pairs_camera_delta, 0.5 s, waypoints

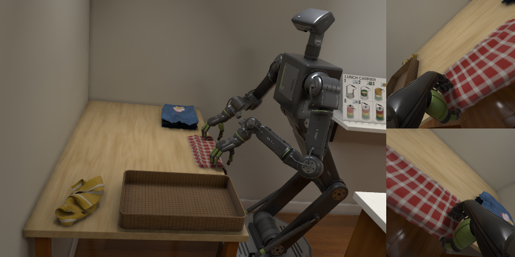R 101 48 1792, -15 91 38, -98 -9 -17, 55, tips 15 12 124, 21 82 125, 4 82 125, -12 82 121, -27 84 109. L 127 151 1550, -14 92 37, 98 8 17, 54, tips 15 -12 124, 21 -81 125, 4 -81 125, -12 -82 122, -27 -84 109. Base. Camera 722, 13 -92 -38

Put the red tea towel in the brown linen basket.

R: position x=-12 y=+0 z=-1 rotation rx=-0.1 ry=+0.2 rz=-0.5 thumb thumb_x=+0 thumb_y=-1 thumb_z=+0 index index_x=+0 index_y=-1 index_z=+0 middle middle_x=-1 middle_y=+2 middle_z=+1 ring ring_x=+0 ring_y=+0 ring_z=+0 little little_x=+0 little_y=+0 little_z=+0 | L: position x=-11 y=+0 z=-2 rotation rx=+0.1 ry=+0.2 rz=-0.5 thumb thumb_x=+0 thumb_y=+0 thumb_z=+0 index index_x=+0 index_y=+0 index_z=+0 middle middle_x=+0 middle_y=+0 middle_z=+0 ring ring_x=+0 ring_y=+0 ring_z=+0 little little_x=+0 little_y=+0 little_z=-1 | base forward=+0 left=+0 turn_left=+0.0
